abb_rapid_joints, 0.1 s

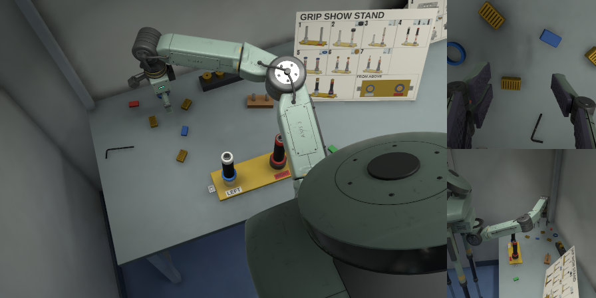R joints 15 108 -90 76 -74 93 -29, 775 240 935, 2 0 -100, -100 0 -2, 66. Torso joints 617. Base. Camera 34 236 1893, 47 -10 -88, -32 -95 -6
MoveAbsJ [15.4,107.8,-90.4,75.7,-73.7,93.3,-29.5], vmax, fine, tool0;
g_MoveTo 66.1;
Set_torso [616.5];
Set_base [0.0,0.0,0.0];

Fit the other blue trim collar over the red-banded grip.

MoveAbsJ [8.7,103.9,-93.9,60.0,-77.2,92.5,-39.1], vmax, fine, tool0;
Set_base [0.2,-0.1,0.0];
